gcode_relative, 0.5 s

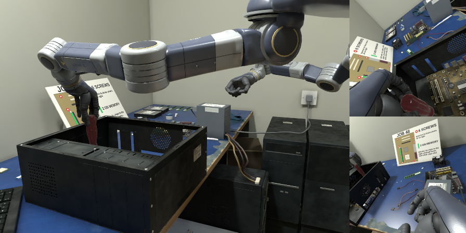R 566 -64 214, -59 58 -56, 74 67 -9, 8, tips 18 30 106, 18 64 108, 7 43 74, -10 40 66, -21 40 59. L 462 583 199, 2 -1 -100, -82 58 -2, 23, tips 17 -28 125, 21 -67 126, 4 -64 125, -13 -59 121, -28 -61 109. Base. Camera -421 692 411, 88 -40 -24, -42 -91 -2

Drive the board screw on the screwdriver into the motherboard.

T1 G91 G1 X-0.2 Y-0.1 Z0.1 A0.0 B0.0 C0.0 S8.4
T2 G91 G1 X-4.1 Y1.0 Z3.3 A-0.1 B0.2 C45.3 S7.8
T2 M100 (thumb) -0.2 1.3 0.5
T2 M100 (middle) 0.8 1.2 -1.2
